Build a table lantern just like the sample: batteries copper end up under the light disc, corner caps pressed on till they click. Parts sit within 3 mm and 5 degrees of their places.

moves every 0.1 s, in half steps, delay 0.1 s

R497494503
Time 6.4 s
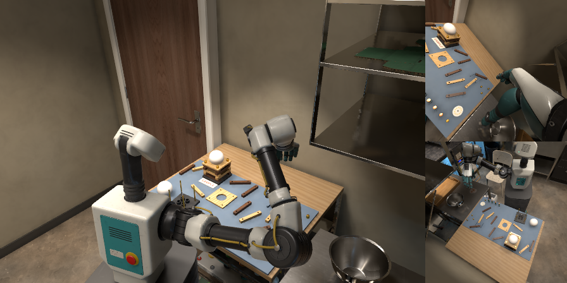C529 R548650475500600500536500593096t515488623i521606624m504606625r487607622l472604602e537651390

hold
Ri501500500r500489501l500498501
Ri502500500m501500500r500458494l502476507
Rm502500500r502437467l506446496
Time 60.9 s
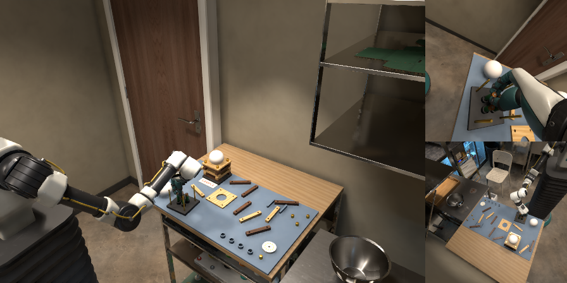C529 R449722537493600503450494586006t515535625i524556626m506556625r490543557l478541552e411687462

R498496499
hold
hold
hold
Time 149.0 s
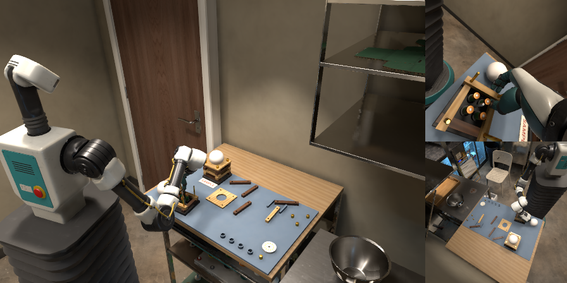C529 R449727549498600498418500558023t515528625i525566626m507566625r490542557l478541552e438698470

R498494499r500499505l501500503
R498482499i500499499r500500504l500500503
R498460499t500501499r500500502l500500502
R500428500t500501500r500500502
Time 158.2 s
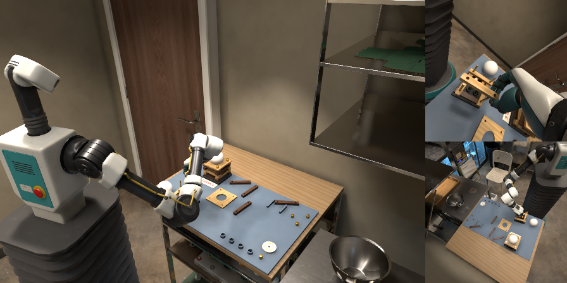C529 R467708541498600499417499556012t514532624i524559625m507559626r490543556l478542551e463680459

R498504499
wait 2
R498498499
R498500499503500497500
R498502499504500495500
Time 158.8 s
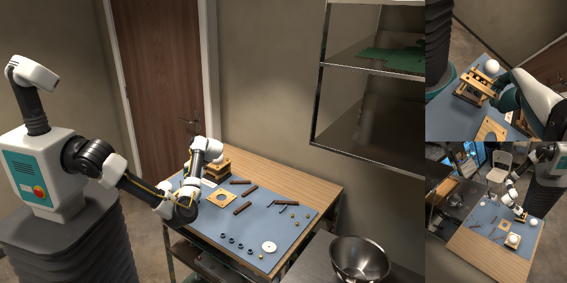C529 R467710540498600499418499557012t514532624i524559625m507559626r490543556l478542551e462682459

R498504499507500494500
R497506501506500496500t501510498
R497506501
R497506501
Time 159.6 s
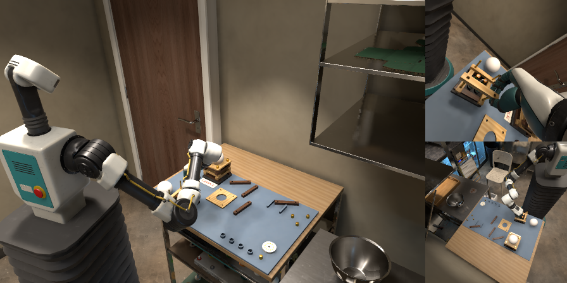C529 R467713540501600503418499557012t514533625i524559625m507559626r490543556l478542551e461682456

R496510498
R496510500
R496508500
R496510500
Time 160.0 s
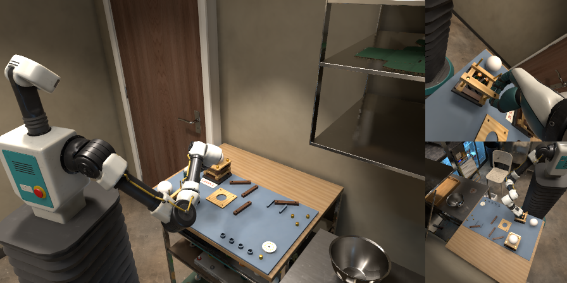C529 R467716540501600503418499557012t514532625i524559625m507559626r490543556l478542551e460684456

R496510498
R498510499
R498510499
R496510498
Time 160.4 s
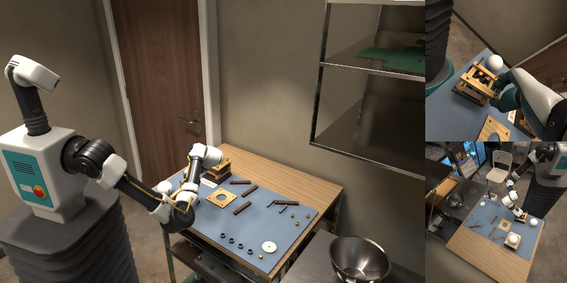C529 R467719541501600503418499557012t514532625i524559625m507559626r490543556l478542551e458685456

R496510498
R496508498
R496510498
R496510498
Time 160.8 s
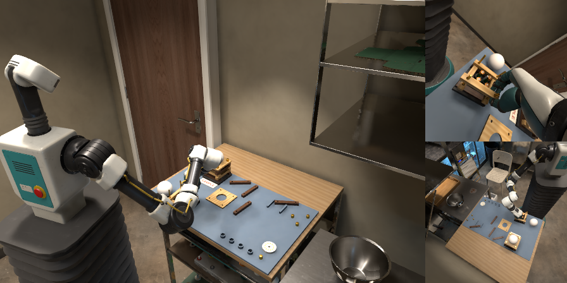C529 R467721540501600503418499557012t514532625i524559625m507559626r490543556l478542551e458686456

R498510499
R498510499
R496510498
R496510498
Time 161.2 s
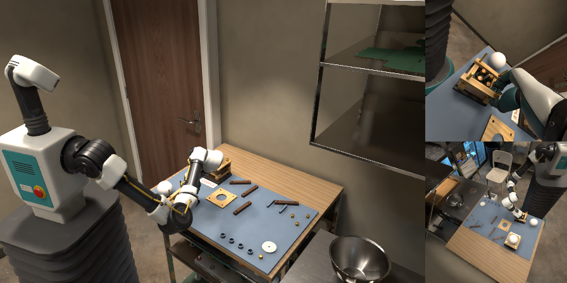C529 R467723540501600503418499557012t514532625i524559625m507559626r490543556l478542551e456687457

R496510498
R496510498
R498508499498500499500
R498508499497500501500
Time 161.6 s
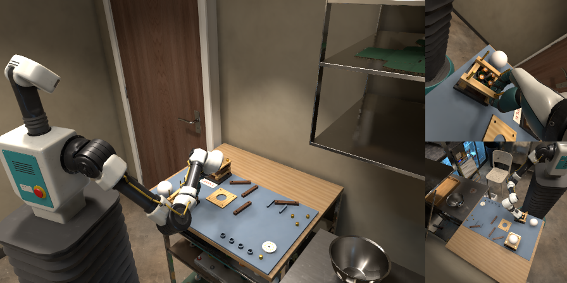C529 R467726541501600503418499557012t514532625i524559625m507559626r490543556l478542551e455688457

R497506501497500503500
R497504501
R498502499497500501500
hold
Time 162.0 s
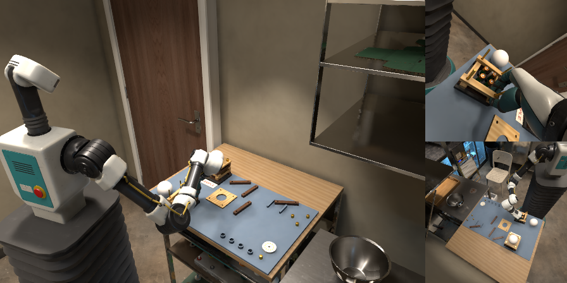C529 R467727541499600501418498557012t514532625i524559625m507559626r490543556l478542551e454689458

R496498498
hold
Rt502508498i499498499m500496498
Rt501503499i500499499m500499499
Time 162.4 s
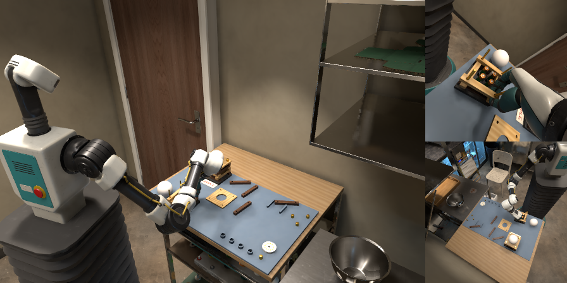C529 R467727541499600501418499557012t514532625i524559625m507559626r490543556l478542551e454689459

R496496500t500499500i500501500m500501500
Rt500497500i500503500m500503500
R496490500t500495500i500505500m500505500
R497472501t501496500m500506500r500500503l500500503
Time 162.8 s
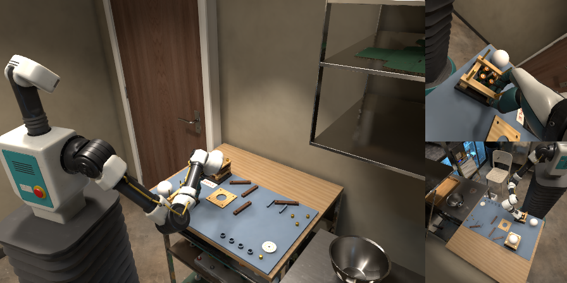C529 R466727540499600501418499557017t514530625i524561625m507561626r490543556l478542551e454689459

R499446502t501498500m500504500r500499504l500499503
R504414502501502498500t501500500i500501501m500501500r500498507l501498506
R512398503501506498500t501500500i500502501m500501500r500499504
R541430507500524500500r500501503l500500503
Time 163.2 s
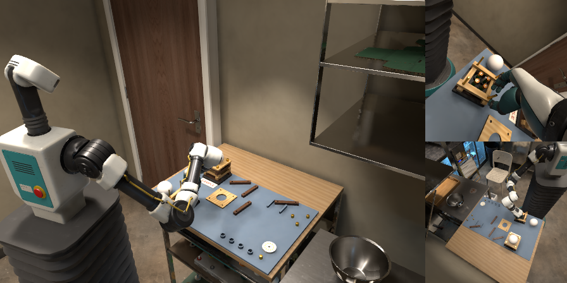C529 R467716541500600501418499557024t515527625i524565625m507566626r490541562l479540556e458686458

R570478515499542502500i500501500r500500502l500500502
R574508515499544502500r500500502
R558512512500534500500l501499502
R530506507501518498500r500499501
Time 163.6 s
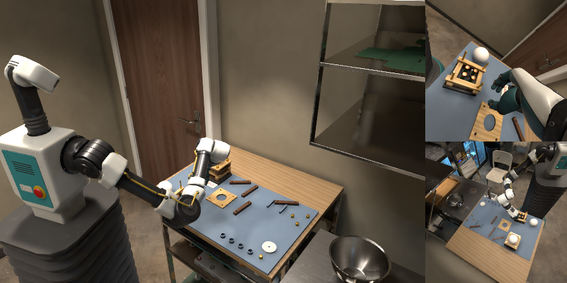C529 R479711543499600501434499575025t515527625i524566626m507567626r490541564l479540558e464679456

Rr500499501
Rr500499501
hold
R498498499
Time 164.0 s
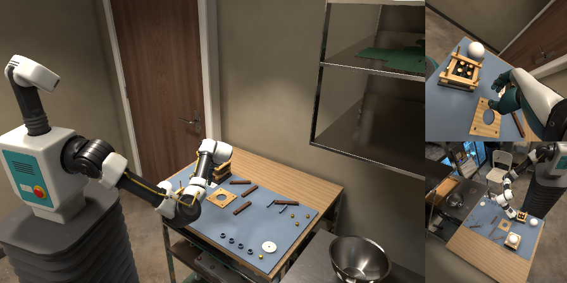C529 R482712544500600501438499578025t515527625i524566626m507567626r490540566l479539560e465678456

hold
hold
R497498501
R497498501
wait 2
B500497503
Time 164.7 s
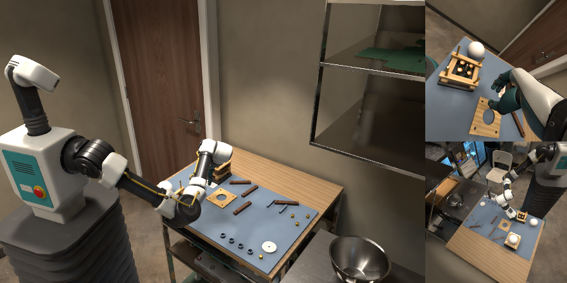C529 R482712544500600501438499578025t515527625i524566626m507567626r490540566l479539560e465678456

B500489513
B500478526
R505500498 B500468537
B501463542
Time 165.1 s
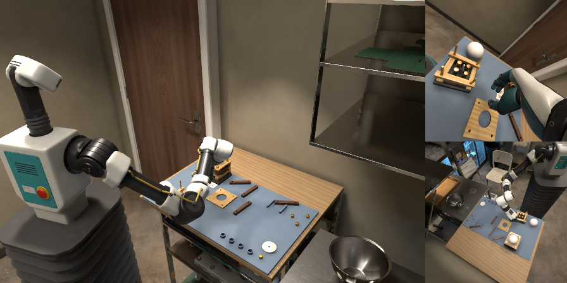C529 R483712548500600501434500575025t515527625i524567626m507567626r490540566l479539560e469678459

B501463542
B501469537
B500477528
B500489514
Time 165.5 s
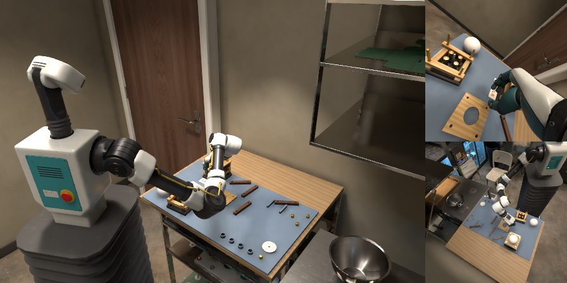C529 R489713557499600501426499567025t515527625i524566626m507567626r490540566l479539560e484678467

hold
hold
hold
hold
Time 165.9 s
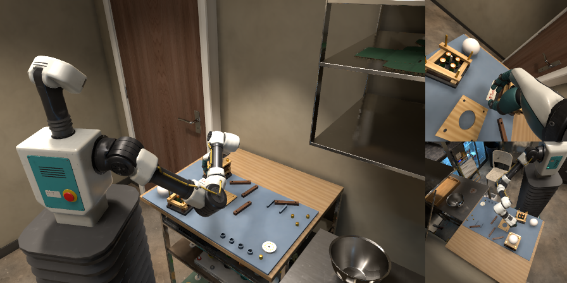C529 R487712559500600501425500566025t515527625i524567626m507567626r490540566l479539560e487679469

hold
hold
hold
hold
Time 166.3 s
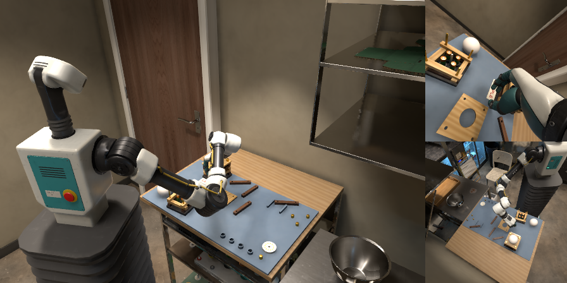C529 R489713558500600501425499566025t515527625i524567626m507567626r490540566l479539560e487678469

R515498506500512500500
R539504515500524500500
R573508528500542500500
R594512539500554500500
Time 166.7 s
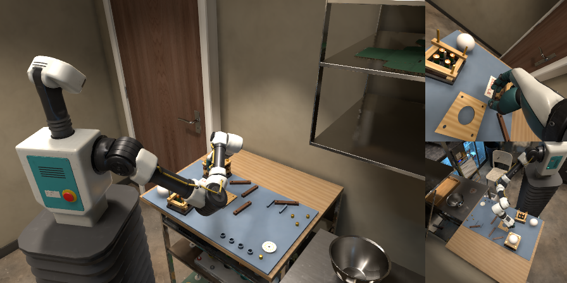C529 R493713560500600501432499573025t515527625i524567626m507567626r490540566l479539560e487678470

R607514545500562500500
R609516546499566497500
R611514545499568497500
R608516543499566497500
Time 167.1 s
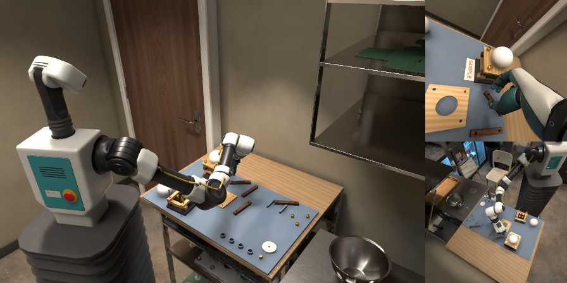C529 R517717570499600500473500596025t515527625i524567626m507567626r490540566l479539560e486678479

R591526536501556498500
R568538528501542498500
R539548515500524496500
R515548506500510496500
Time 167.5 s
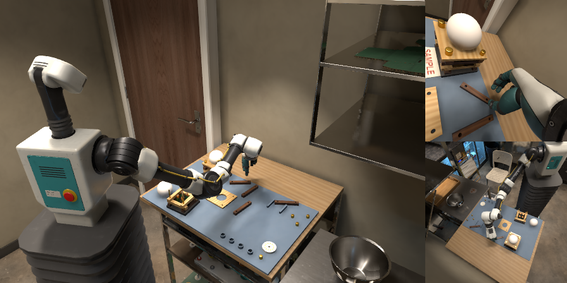C529 R531723575499600500501500600025t515527625i524567626m507567626r490540566l479539560e483676488

R500532500
R496510498
hold
hold
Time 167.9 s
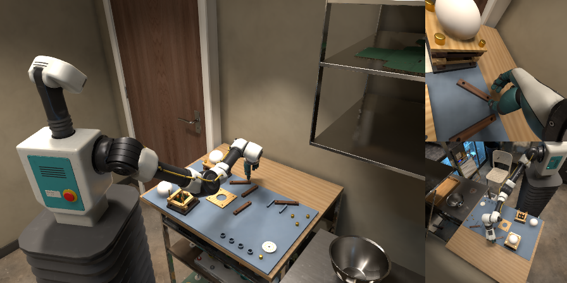C529 R532729576500600500503500600025t515527625i524567626m507567626r490540566l479539560e481677491

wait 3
R496494498
hold
R497494497
hold
hold
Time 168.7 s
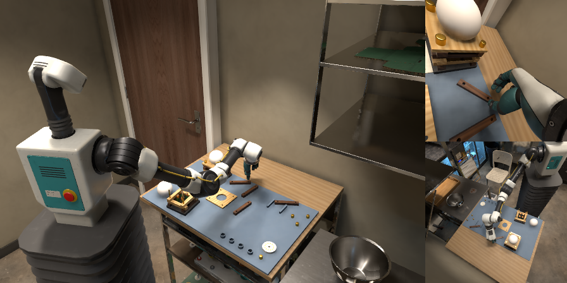C529 R532729576501600500503500600025t515527625i524567626m507567626r490540566l479539560e481677491

hold
R496512498502500501500
R497528497
R496540498
